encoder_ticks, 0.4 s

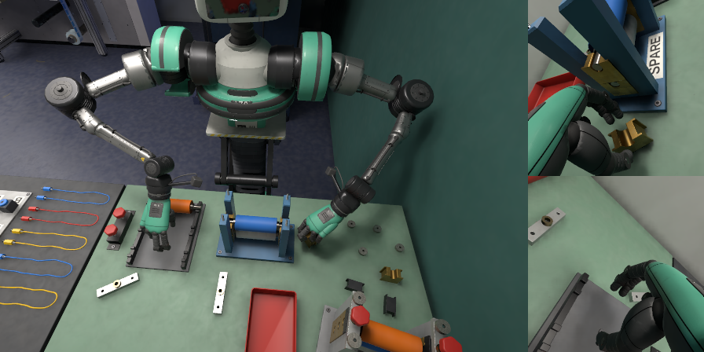R joints 75 66 -97 128 33 -68 78, 421 -198 101, -1 -5 -100, 100 -3 0, 59, tips 15 10 124, 24 83 126, 7 84 125, -10 40 66, -21 39 59. L joints 21 79 -45 118 93 -41 -37, 364 239 62, -2 -3 -100, -50 87 -1, 44, tips 15 -17 124, 24 -76 126, 7 -76 125, -10 -41 65, -22 -40 59. Torso joints 360. Base. Camera 775 98 849, -62 -3 -78, -6 100 1
2904,2797,944,3506,2426,1274,2930,59,15,10,124,24,83,126,7,84,125,-10,40,66,-21,39,59,2287,2952,1538,3385,3105,1584,1629,44,15,-17,124,24,-76,126,7,-76,125,-10,-41,65,-22,-40,59,360,0,0,2048

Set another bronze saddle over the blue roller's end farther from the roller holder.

2904,2798,944,3506,2426,1274,2930,59,15,10,124,24,83,126,7,84,125,-10,40,66,-21,39,59,2353,2846,1561,3213,3265,1377,1561,44,15,-17,124,24,-77,125,7,-77,125,-10,-40,65,-21,-39,60,360,0,0,2048
